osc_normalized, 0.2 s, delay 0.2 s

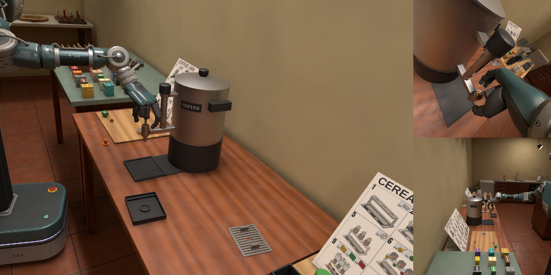R 562 -486 199, 1 0 -100, 76 -65 1, 55, tips 15 12 125, 24 82 125, 6 82 126, -10 40 66, -22 39 60. Base. Camera 448 -1479 656, 29 85 -45, 96 -27 12

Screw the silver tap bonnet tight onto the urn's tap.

[-0.063, 0.057, 0.176, 0.000, 0.000, 0.000, -0.15, 0.000, 0.000, 0.000, 0.000, 0.000, 0.000, 0.000, 0.000, 0.000, 0.000, 0.000, 0.000, 0.000, 0.000, 0.000, 0.000, 0.000, 0.000]
